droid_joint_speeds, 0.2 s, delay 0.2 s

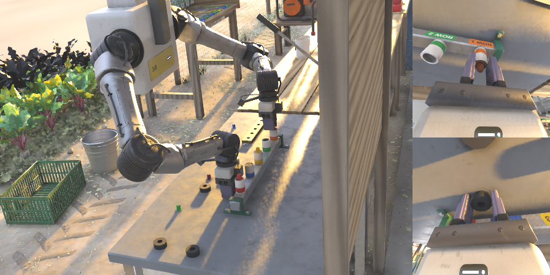R joints 40 47 -80 114 48 -79 71, 361 -203 16, 0 0 -100, 5 100 0, 37. L joints 51 35 -76 111 58 -93 69, 427 122 110, 0 0 -100, 4 100 0, 24. Torso joints 423. Camera 855 -1532 837, -35 85 -40, 94 33 -12

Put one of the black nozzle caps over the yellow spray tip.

[0.04, 0.03, 0.03, 0.09, 0.05, -0.08, 0.02, 0.72, 0.05, 0.02, 0.04, 0.09, 0.06, -0.08, 0.04, 0.65, 0.000]
